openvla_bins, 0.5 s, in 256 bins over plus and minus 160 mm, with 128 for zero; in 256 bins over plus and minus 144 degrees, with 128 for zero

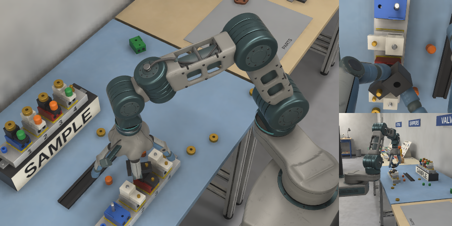R -92 133 1203, 1 64 77, -25 -75 62, 24, tips 0 -22 156, 98 0 155, 0 22 156, -98 0 155. Base. Camera 1149, 0 -64 -77

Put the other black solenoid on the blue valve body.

92 178 91 128 151 155 15 128 128 128 128 128 128 128 128 128 128 128 128 128 128 128
